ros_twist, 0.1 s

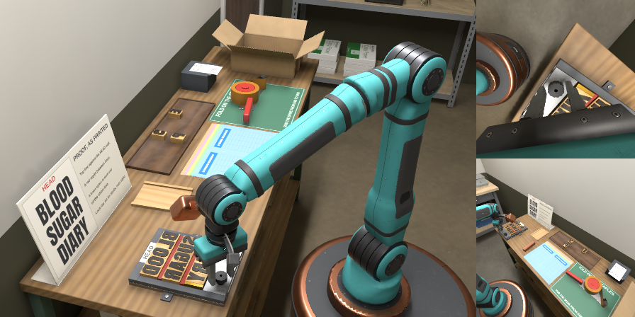R 565 234 50, -1 0 -100, 91 40 -1, 38. Camera 662 1046 942, -13 -81 -57, -99 14 2

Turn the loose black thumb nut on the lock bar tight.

twist: {linear: {x: 0.000, y: 0.000, z: 0.000}, angular: {x: -0.01, y: 0.00, z: 2.04}}
gripper: {position: 0.038}
